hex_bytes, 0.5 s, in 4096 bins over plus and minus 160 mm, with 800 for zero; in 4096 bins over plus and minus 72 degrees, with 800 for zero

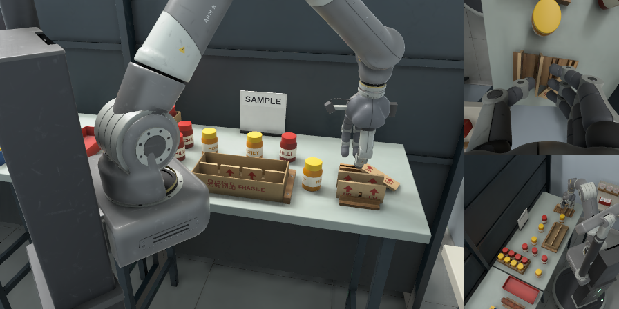R 325 477 870, 1 100 9, 14 -9 99, 24, tips 0 -25 176, 30 22 178, 0 23 178, -30 22 178. Camera 591, 0 48 88, 100 1 0

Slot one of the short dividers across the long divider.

6A17BF8E57FD7F5893D82800800800800800800800800800800800800
